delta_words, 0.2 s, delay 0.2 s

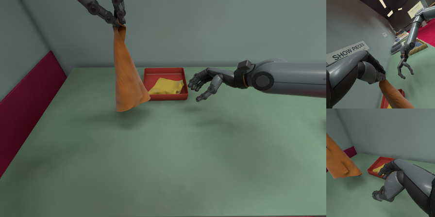R 117 362 400, -68 71 -16, -22 1 98, 50, tips 17 14 124, 27 80 125, 6 80 125, -16 81 121. L -104 124 386, 47 87 16, -81 50 -30, 0, tips 17 -39 125, 24 -52 125, 6 -50 126, -13 -48 121. Base. Head 0 49. Camera 535, 0 75 66, 100 0 0

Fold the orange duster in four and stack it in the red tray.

R left 7 down 2 near 4 tipnear 1 ccw 2 tipleft 2t500500500i500500500m500500500r500500500 L right 8 up 2 near 3 cw 9t503477491i499511496m500509496r500500500 B500500500
